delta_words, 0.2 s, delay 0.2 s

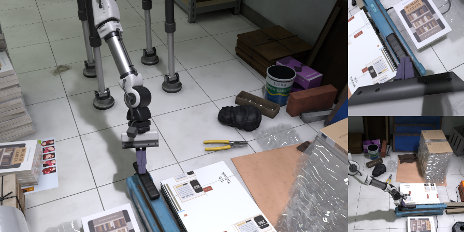R -103 846 797, 4 85 -52, -100 0 -8, 0. Camera 1010, 0 62 78, 100 0 0

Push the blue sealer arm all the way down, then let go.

R right 4 up 47 near 7 tipaway 1 tipleft 1 open 5
